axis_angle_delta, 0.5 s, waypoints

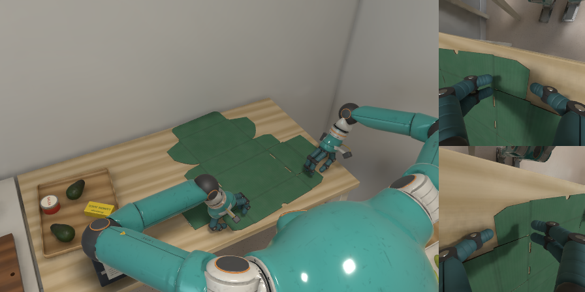R 440 -348 25, -6 45 -89, -11 89 45, 59, tips 0 -38 137, 12 38 139, -12 38 139. L 394 15 25, 6 -45 -89, -11 89 -45, 59, tips 0 38 137, 12 -38 138, -12 -38 138. Base. Camera -254 446 1028, 64 -37 -67, -48 -88 3

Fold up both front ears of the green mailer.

right position: -0.1 1.5 -0.3; rotation: 0.91 0.37 0.19 0.5; gripper: 6.4; thumb: 0.0 -0.5 0.2; index: 0.0 0.0 0.0; middle: 0.0 0.0 0.0
left position: 0.2 -1.5 -0.2; rotation: -0.98 0.18 -0.02 0.3; gripper: 6.3; thumb: 0.0 0.3 0.1; index: 0.0 0.0 0.0; middle: 0.0 0.0 0.0
